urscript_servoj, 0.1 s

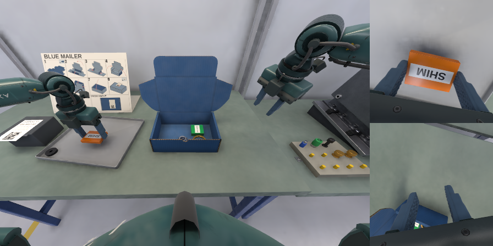R joints 125 58 -110 109 -81 85 -71, 465 -271 172, 25 -1 -97, -84 -50 -21, 43. L joints 117 65 -122 101 -80 81 -151, 448 359 51, 0 0 -100, -6 -100 0, 74. Torso joints 251. Base. Head 0 41. Camera 113 0 407, 75 0 -66, 0 -100 0
servoj([2.1821, 1.0059, -1.9143, 1.9009, -1.4101, 1.4845, -1.2405]) # right
rq_move(155) # right
servoj([2.0426, 1.1295, -2.1308, 1.7656, -1.4008, 1.4056, -2.6323]) # left
rq_move(83) # left
set_torso([0.251])
set_base([0.000, 0.000, 0.0000])
set_head([-0.0015, 0.7202])

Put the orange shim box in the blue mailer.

servoj([2.0858, 1.0620, -2.0710, 1.7747, -1.3452, 1.4840, -2.5524]) # left
rq_move(98) # left
set_base([0.000, 0.000, -0.0001])
set_head([-0.0028, 0.7195])
